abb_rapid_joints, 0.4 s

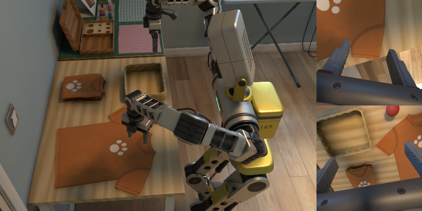R joints -8 133 36 95 -44 105 -152, 344 -313 399, 0 0 -100, 0 100 0, 110. L joints 133 13 -128 94 -47 69 -65, 434 56 199, 0 0 -100, -85 53 0, 60. Torso joints 378. Base. Camera 416 918 1271, -5 -69 -72, -100 7 0
T_ROB_R: MoveAbsJ [-8.3,133.0,36.3,94.5,-43.8,104.9,-151.5], vmax, fine, tool0;
T_ROB_R: g_MoveTo 110.0;
T_ROB_L: MoveAbsJ [132.7,13.4,-128.0,93.5,-46.7,68.6,-65.0], vmax, fine, tool0;
T_ROB_L: g_MoveTo 60.0;
Set_torso [378.2];
Set_base [0.0,0.0,0.0];

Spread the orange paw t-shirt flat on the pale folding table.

T_ROB_L: MoveAbsJ [128.8,15.6,-128.7,98.5,-52.6,64.0,-47.3], vmax, fine, tool0;
T_ROB_L: g_MoveTo 50.0;
Set_base [-0.1,0.0,0.0];
